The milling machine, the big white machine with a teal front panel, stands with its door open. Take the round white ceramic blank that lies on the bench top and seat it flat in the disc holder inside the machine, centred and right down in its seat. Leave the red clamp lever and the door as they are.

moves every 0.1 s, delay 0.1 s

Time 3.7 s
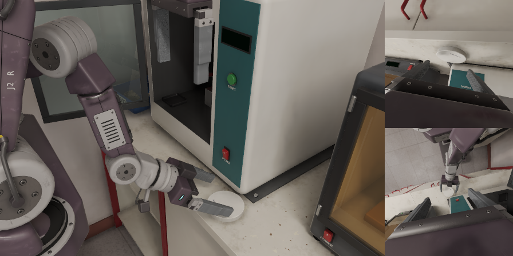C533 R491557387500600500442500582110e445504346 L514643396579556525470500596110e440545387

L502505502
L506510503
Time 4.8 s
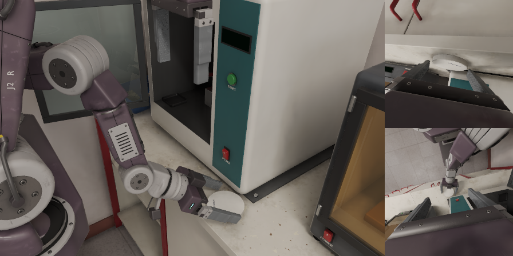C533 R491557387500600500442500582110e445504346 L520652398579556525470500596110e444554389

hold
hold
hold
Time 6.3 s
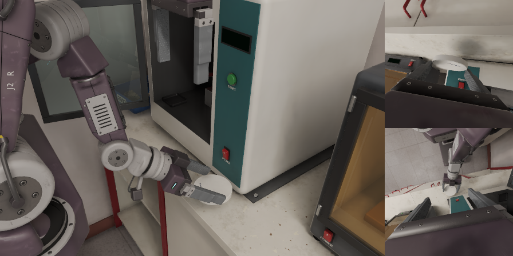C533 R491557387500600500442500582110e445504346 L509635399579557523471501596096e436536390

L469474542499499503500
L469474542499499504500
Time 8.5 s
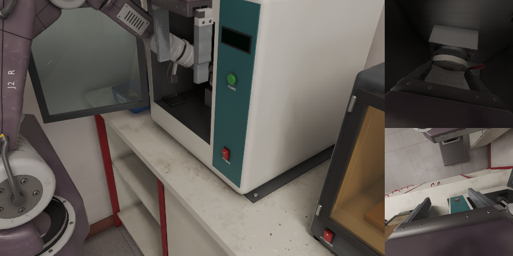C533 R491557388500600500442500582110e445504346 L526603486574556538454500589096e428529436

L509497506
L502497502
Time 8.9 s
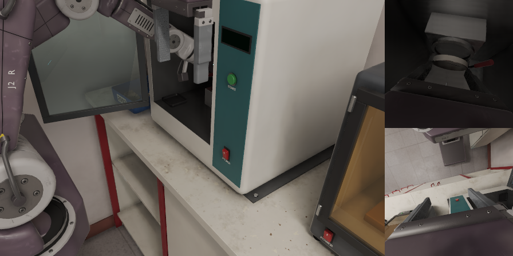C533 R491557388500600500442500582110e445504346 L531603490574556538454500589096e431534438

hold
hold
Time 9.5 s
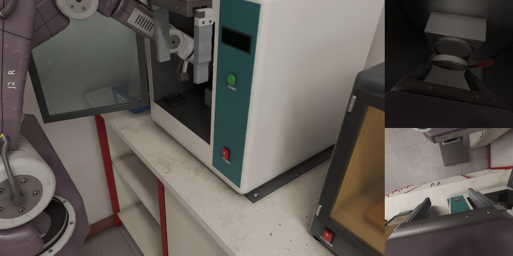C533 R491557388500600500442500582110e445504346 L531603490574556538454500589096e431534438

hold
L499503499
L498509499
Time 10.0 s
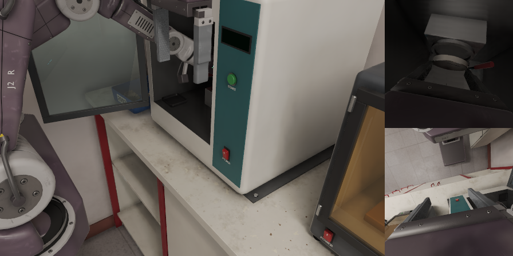C533 R491557388500600500442500582110e445504346 L531605489574555538454500589096e431535438

L498511499
L499508499500500500500
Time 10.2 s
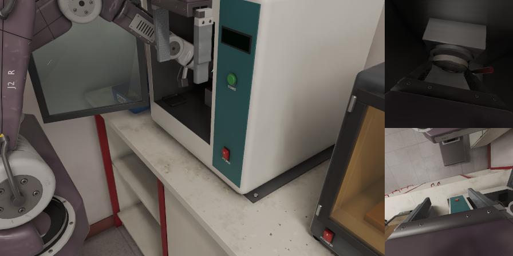C533 R491557388500600500442500582110e445504346 L531608489574555538454500589096e432536438

L499506499
L499503499
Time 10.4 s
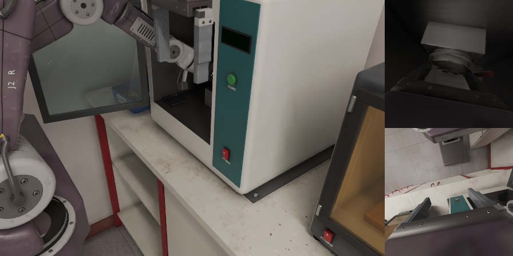C533 R491557388500600500442500582110e445504346 L531611489574556538454500589096e433537439

hold
hold
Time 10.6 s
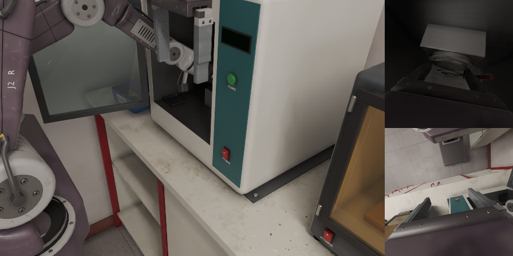C533 R491557388500600500442500582110e445504346 L531612489574556538454500589096e433538439

L498499499500500500510
L499499499500500500509
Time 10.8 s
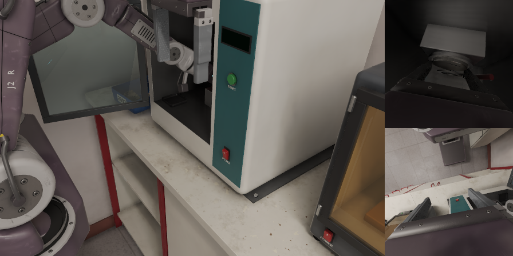C533 R491557388500600500442500582110e445504346 L531612489574556538454500589096e433538439

hold
hold
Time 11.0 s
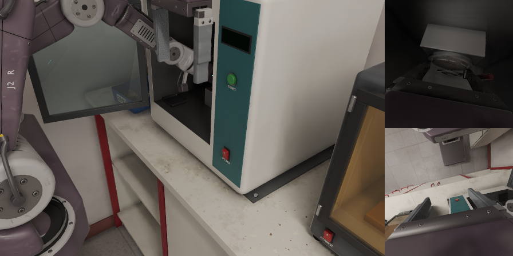C533 R491557387500600500442500582110e445504346 L531612489574556538454500589106e433538439

L498499499
L498493499
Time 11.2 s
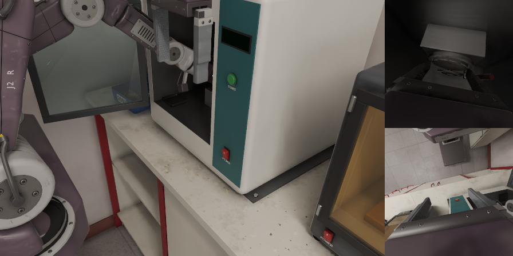C533 R491557387500600500442500582110e445504346 L531612489574556538454500589105e433538439

L496486498
L491480495
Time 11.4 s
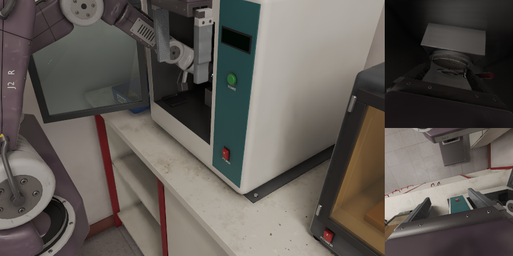C533 R491557388500600500442500582110e445504346 L531610489574556538454500589105e433538439

L483478491
L471483485
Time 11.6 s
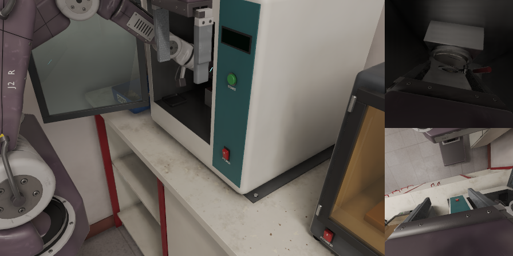C533 R491557388500600500442500582110e445504346 L529606488574556538454500589105e431534438

L460491480500500500505
L454496477
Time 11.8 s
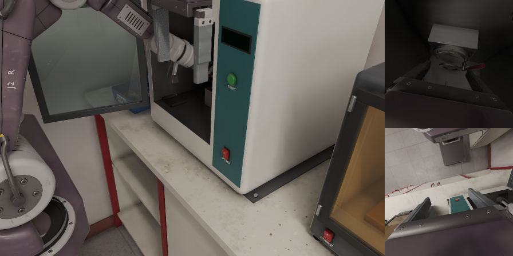C533 R491557387500600500442500582110e445504346 L522603485574555538454500589105e427528436

L453497476
L453498476
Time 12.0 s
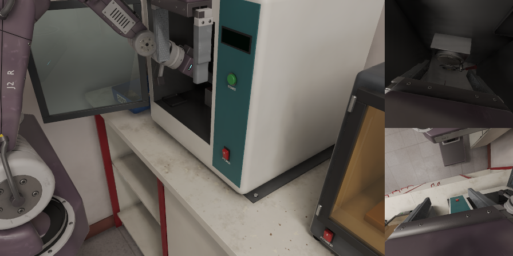C533 R491557387500600500442500582110e445504346 L512602480574555538454500589110e422522433

L454498476500500501500
L454498476
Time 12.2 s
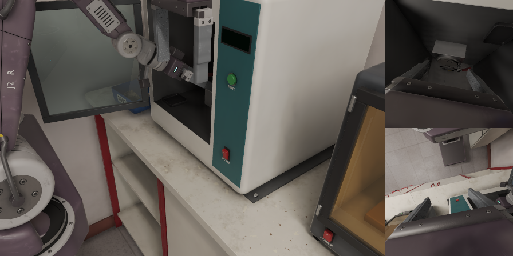C533 R491557387500600500442500582110e445504346 L503602475574555538454500589110e417517430

L455497477
L459498479
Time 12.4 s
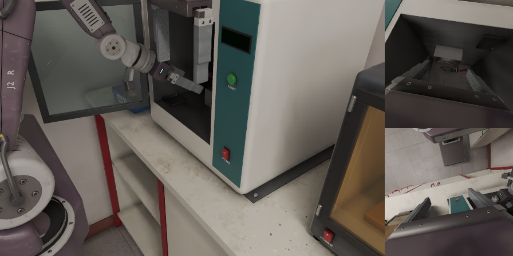C533 R491557388500600500442500582110e445504346 L494601470574556538454500589110e412512428

L465498482
L473499486
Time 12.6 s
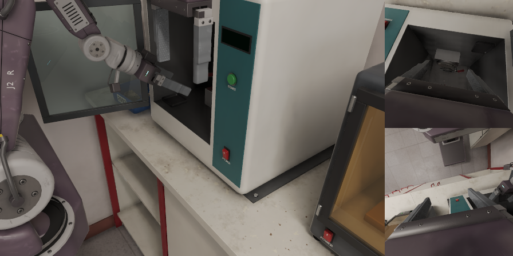C533 R491557387500600500442500582110e445504346 L485601466574556538454500589110e406509425

L481500490
L489500495
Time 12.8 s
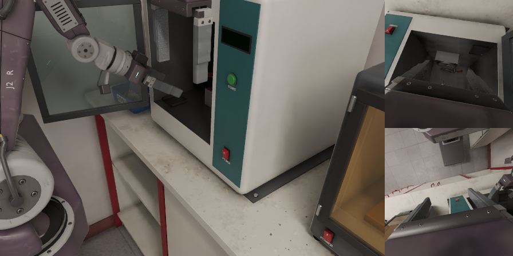C533 R491557387500600500442500582110e445504346 L480600463574556538454500589110e403507423

hold
hold
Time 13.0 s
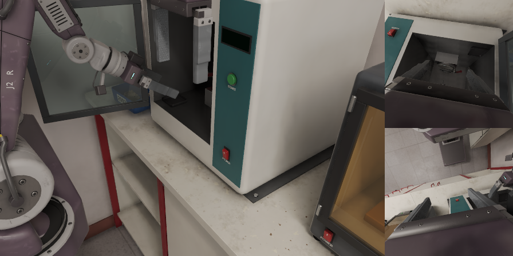C533 R491557387500600500442500582110e445504346 L479600463574556538454500589110e402507423

hold
hold
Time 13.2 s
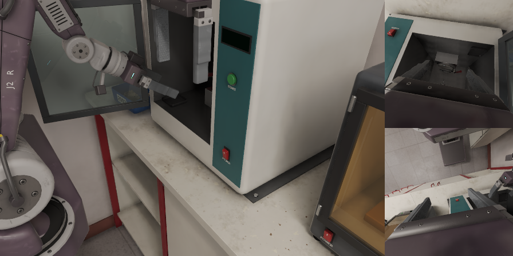C533 R491557387500600500442500582110e445504346 L479600463574556538454500589110e401506423

hold
hold
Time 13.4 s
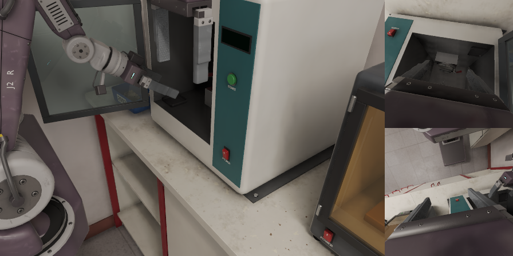C533 R491557387500600500442500582110e445504346 L479600463574556538454500589110e401506423

hold
hold
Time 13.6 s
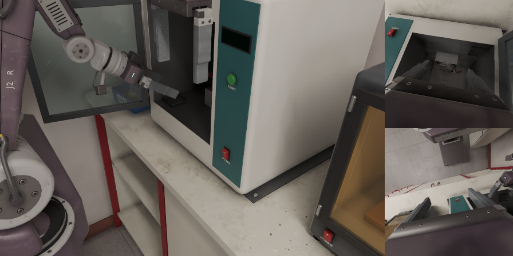C533 R491557387500600500442500582110e445504346 L479600463574556538454500589110e401506423

hold
hold
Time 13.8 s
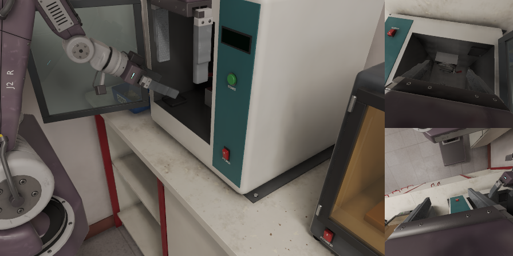C533 R491557387500600500442500582110e445504346 L479600463574556538454500589110e401506423

done
